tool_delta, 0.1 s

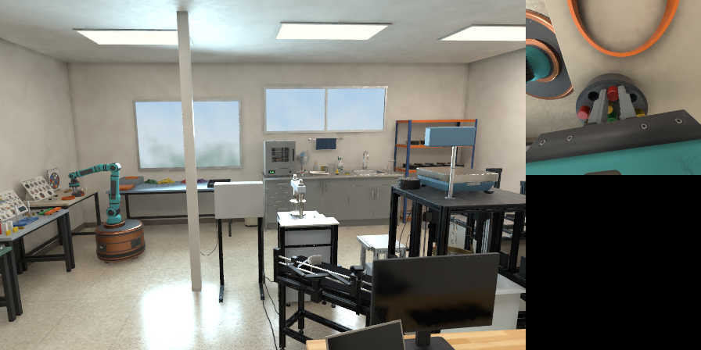R -2478 838 3963, 0 100 1, -98 0 -22, 19. Base. Camera 897, 0 16 99, 100 1 0

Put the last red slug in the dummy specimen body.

R500500502500500500515 B500500500
